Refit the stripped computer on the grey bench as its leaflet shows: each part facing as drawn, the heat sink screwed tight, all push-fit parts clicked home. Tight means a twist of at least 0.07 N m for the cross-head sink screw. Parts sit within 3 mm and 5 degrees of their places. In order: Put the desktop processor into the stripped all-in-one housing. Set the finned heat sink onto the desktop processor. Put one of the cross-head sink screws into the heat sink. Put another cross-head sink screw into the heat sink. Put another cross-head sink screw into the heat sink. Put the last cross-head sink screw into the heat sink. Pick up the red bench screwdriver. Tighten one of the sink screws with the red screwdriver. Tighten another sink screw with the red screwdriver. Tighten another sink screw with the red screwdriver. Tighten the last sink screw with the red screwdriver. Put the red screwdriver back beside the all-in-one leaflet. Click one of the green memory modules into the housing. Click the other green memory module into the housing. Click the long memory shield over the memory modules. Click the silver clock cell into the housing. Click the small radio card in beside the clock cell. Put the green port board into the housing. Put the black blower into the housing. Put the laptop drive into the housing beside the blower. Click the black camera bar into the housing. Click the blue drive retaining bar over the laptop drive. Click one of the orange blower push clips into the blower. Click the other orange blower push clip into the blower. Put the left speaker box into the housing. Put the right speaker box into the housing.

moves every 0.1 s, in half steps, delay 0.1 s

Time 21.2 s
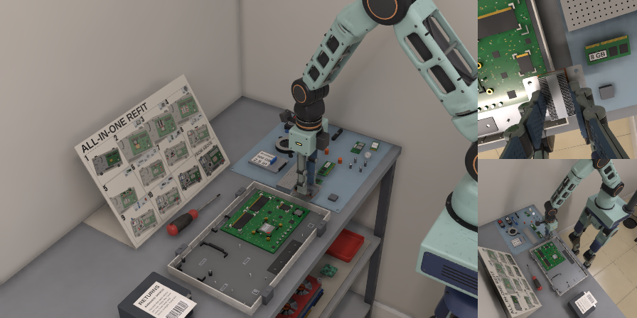C536 R528744549501600500557500582031e560603510

R422498431
R423502433
R429510436
R446522453
R471534475
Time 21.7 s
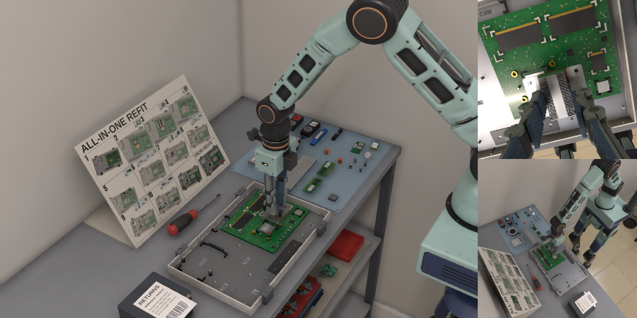C536 R508745531501600500557500582031e551607499

R490532493
R499516498
hold
R500498500
hold
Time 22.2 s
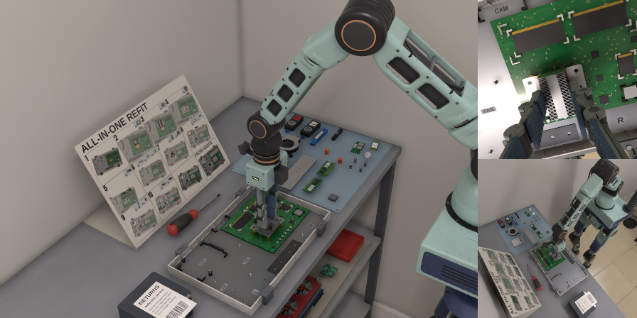C536 R506750529500600500557500582031e548610500

hold
R500502503
R500506503
R500514503
R500518500
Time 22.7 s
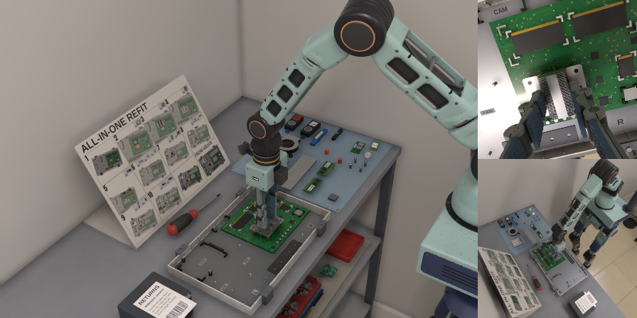C536 R505752529500600500557500582031e548611501

R500516500
R500512500
R500506500
hold
hold
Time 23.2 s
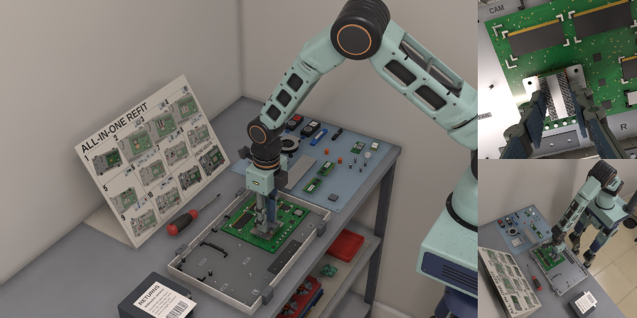C536 R505754529500600500557500582031e547613501

R500504500500500500510
hold
hold
hold
R500492500
R500478500
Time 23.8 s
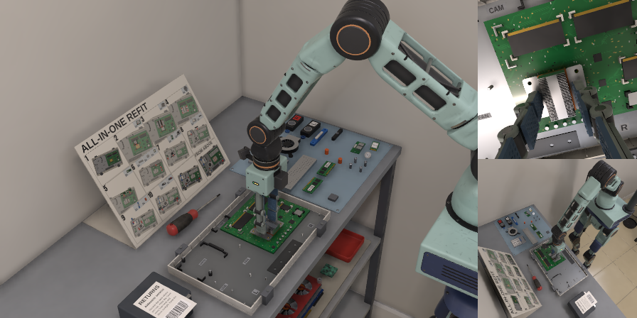C536 R505755529500600500557500582041e547612501

R500468500
R500466500
R500474500
R500488500
hold
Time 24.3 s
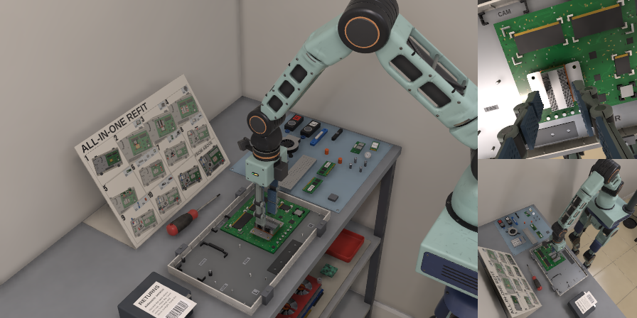C536 R506747529500600500557500582041e550608500

hold
hold
R524500522500516500477
R551500544500532500500
R572498561500544500500
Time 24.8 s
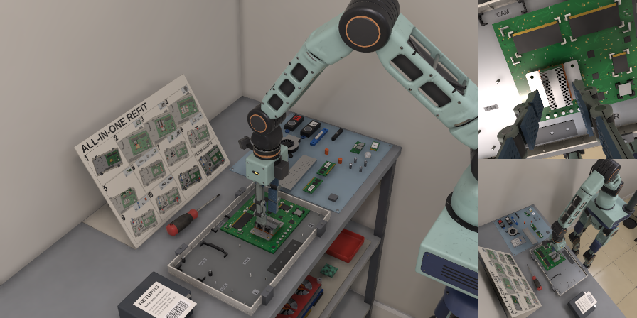C536 R509747532500600500563500577037e552607502

R577498567500550500500
R580500572500554500500
R581500569500552500500
R582500571500552500500
R581500569500552500500
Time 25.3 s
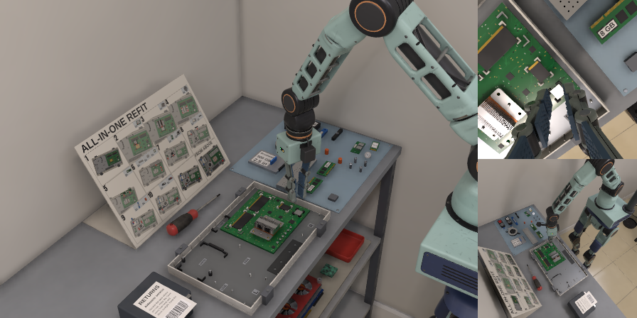C536 R530747551500600500592500540018e559605512

R583500573502554499500
R582500571502554499500
R579500568500552500500e514510535
R582500571500552500500e512512536
R582500571502552499500e516514538
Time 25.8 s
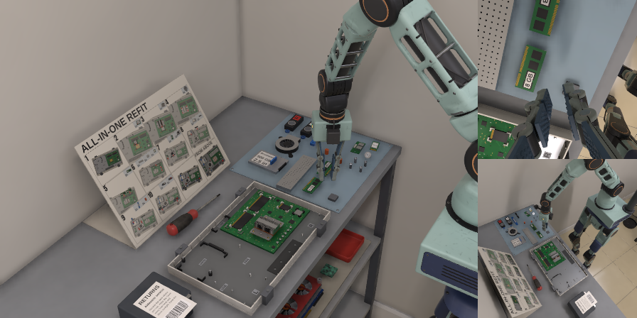C536 R552747570499600500599500490018e564606522

R582500571502552499500
R579502568500550500500
R569506561500546500500
R551516544500532497500
R531526527502516499500
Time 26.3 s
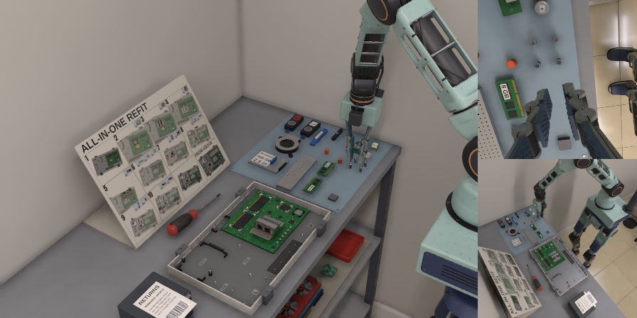C536 R572748588500600499585500447018e569612533

R513520510
hold
hold
hold
R500516500
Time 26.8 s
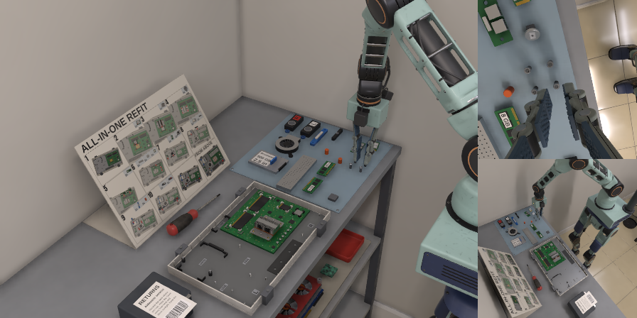C536 R575751590500600500582500443018e570614535

R499532498
R499536498
R500530500
R500516500
hold
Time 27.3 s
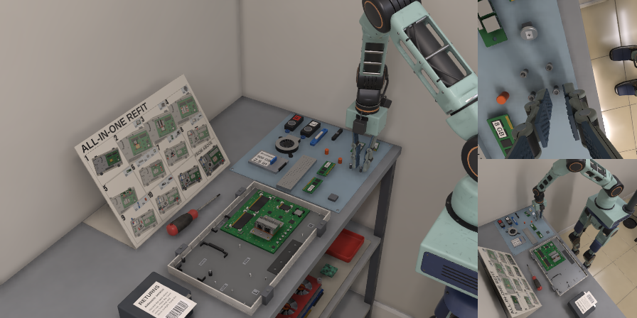C536 R575759590500600500582500443018e569618539

hold
R500500500
R500502500500500500482
hold
hold
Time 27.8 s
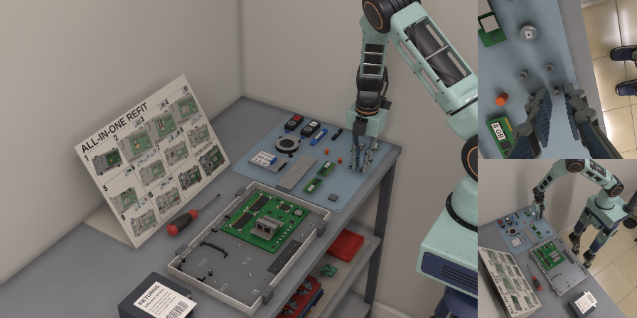C536 R575759590500600500582500443014e569618539

hold
hold
hold
R500494500
R500468500
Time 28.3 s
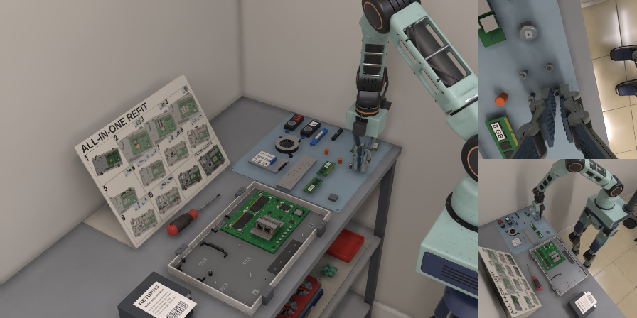C536 R575758590500600500582500443008e569618539

R495442494
R475440474
R451452452
R434476437
R429492431
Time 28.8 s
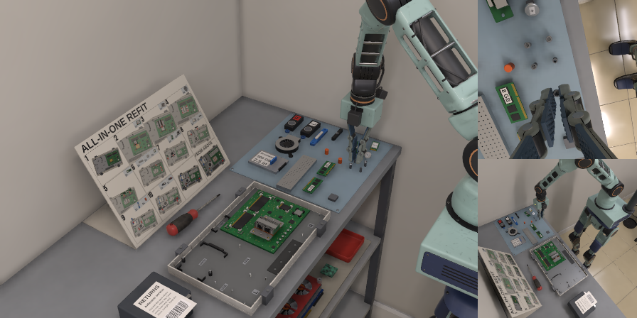C536 R566746581500600501582500443008e566608525

R428500429
R426500426
R426500426
R426500426
R427500427
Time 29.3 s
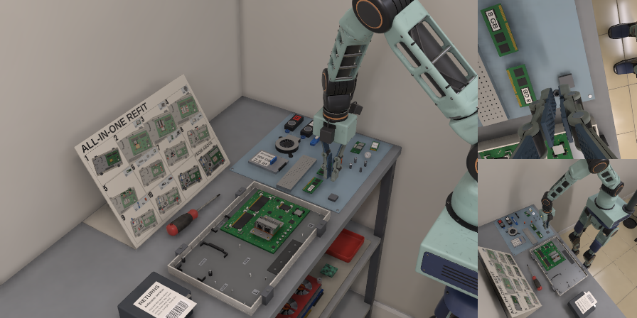C536 R546746561500600500582500443008e558605510

R429502426
R429502426498500501500
R426500426
R427500427e473508438
R427500427e474510437
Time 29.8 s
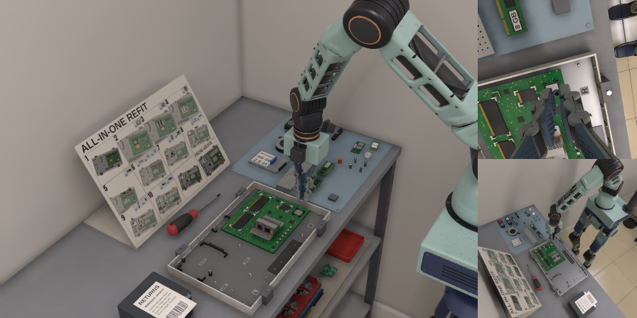C536 R526746540500600500582500443008e550606494

R427500427e479510443
R428502429e483512448
R431506429
R440514438
R462528461
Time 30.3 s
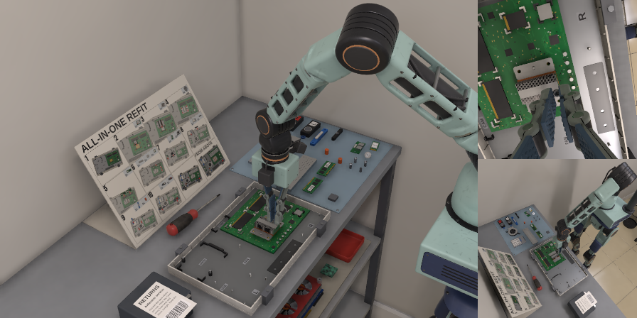C536 R507747521501600500582499443008e545610480

R482538483
R495526496
hold
hold
hold
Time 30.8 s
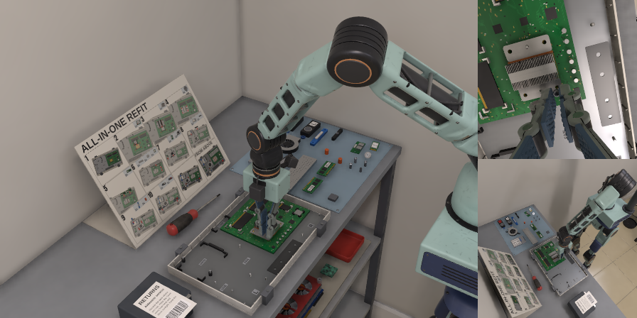C536 R505752519500600500582500443008e542614480

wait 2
R501502502
R503504500
R502510499499502498500
R502516499
R500516500500500500500
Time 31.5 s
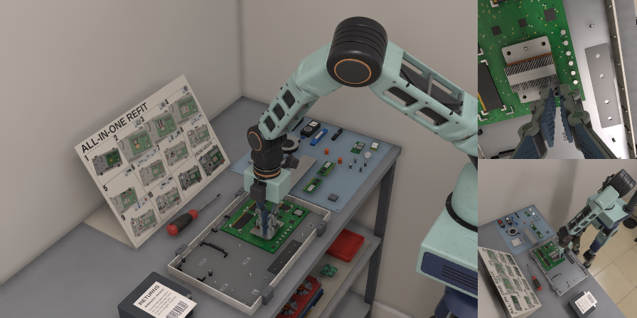C536 R506754519501600499582499443008e541615480

R500514500
hold
hold
R501502502502500499514
hold
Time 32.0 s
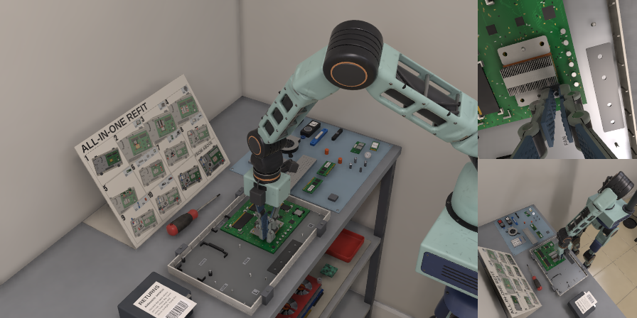C536 R505756519500600499582499443008e540616481

hold
hold
R501498502
R505472506
R513446517
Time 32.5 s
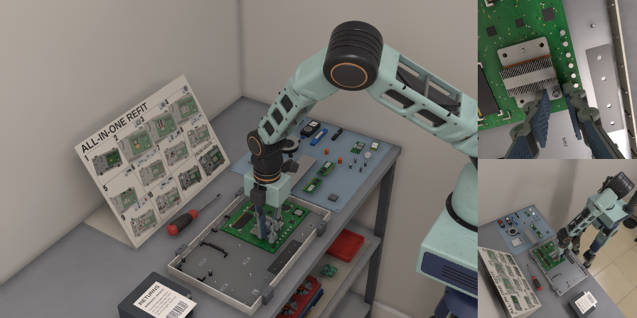C536 R506755519501600500582499443022e542614480

R536454543
R557478568
R567494582
R569498583
R570500582
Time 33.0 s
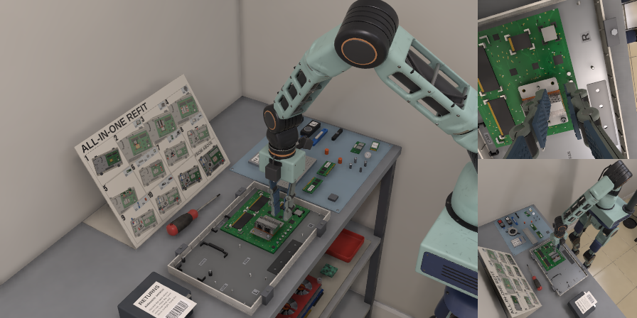C536 R519747535500600500582499443022e548608492

R570500582
R569500583
R569500583
R569500583e520506555
R570500582e520508555
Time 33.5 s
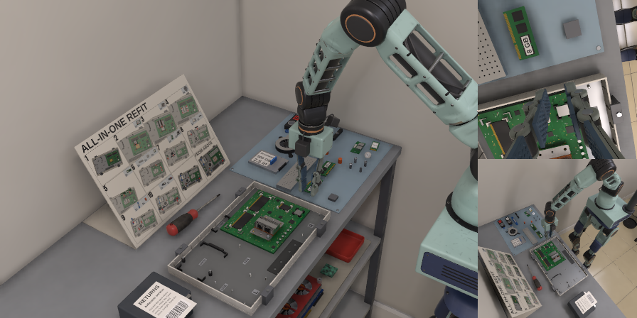C536 R537747557500600499582499443022e554608509

R569500581e524508557
R570500582e526510558
R569500581e527514555
R567500582
R565502579
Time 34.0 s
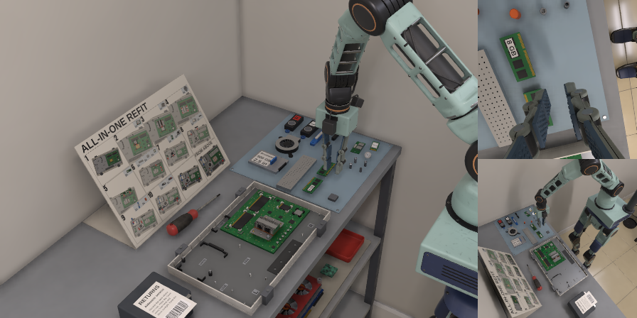C536 R556747580500600499582499443022e562612525

R560504572
R544514552
R526526531
R510520513
hold
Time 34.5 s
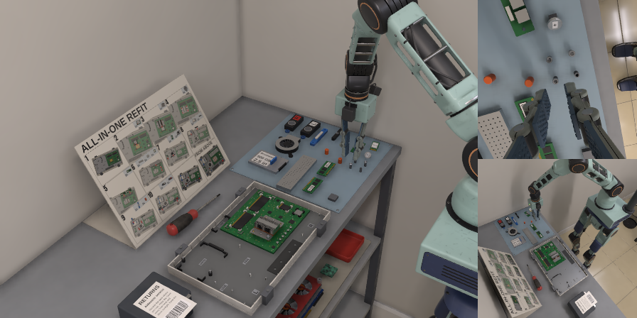C536 R568751595500600499582499443022e566617536

hold
R500500500
hold
R500510500
R500526500
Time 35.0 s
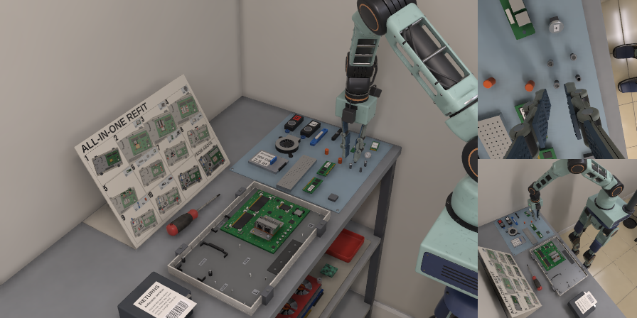C536 R568751595500600500582500443022e566618536

R501534502
R500532500
R500522500501498502500
hold
hold
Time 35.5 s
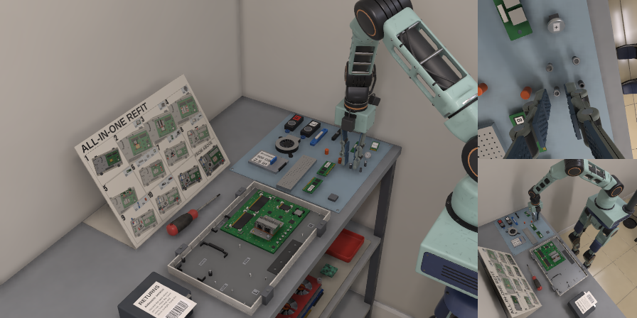C536 R568759595500600500582500443022e566622539

hold
hold
R500500500500500500478
hold
hold
hold
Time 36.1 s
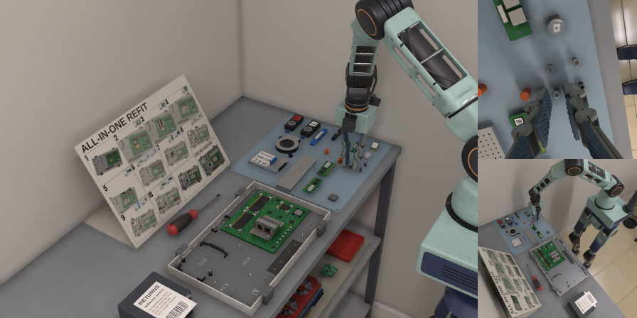C536 R568759595500600500582500443009e566621539

hold
hold
R499484498
R498454497
R485440484
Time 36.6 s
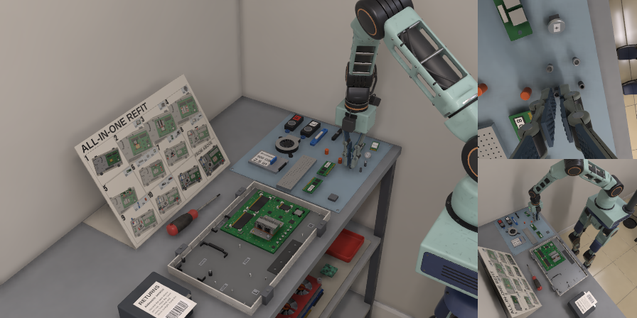C536 R568756595500600500583500444008e566618537

R461446462
R439466443
R428486432
R423498428
R424502430
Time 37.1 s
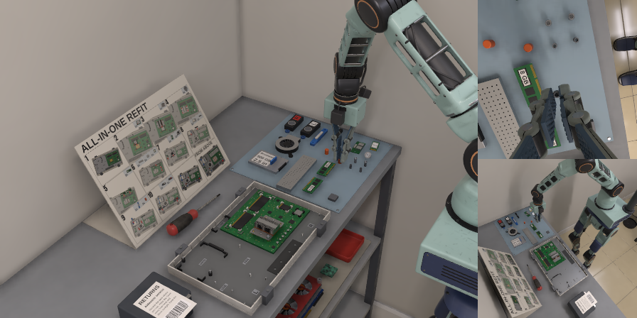C536 R555746581500600500582500443008e560610522

R424500430
R425500429e466498443
R427500430
R425500429
R425500429
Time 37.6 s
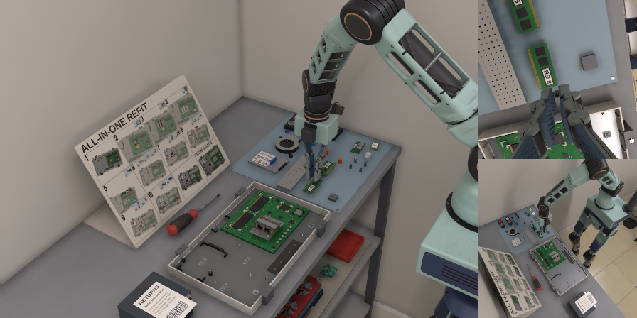C536 R534746562500600500582500443008e551610506

R425500429
R427500430498502501500
R425500429
R424500427
R425500429
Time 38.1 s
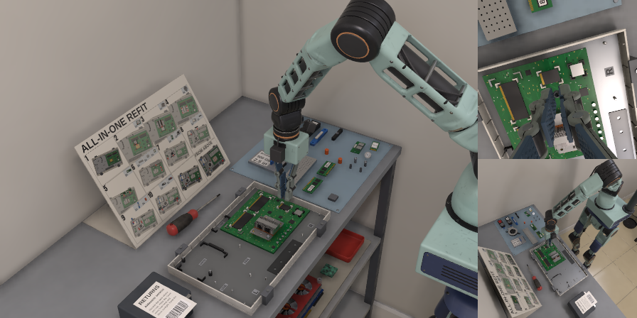C536 R514746542500600500582500443008e545612492

R429504433
R432510434
R450522450
R471536472
R491534492
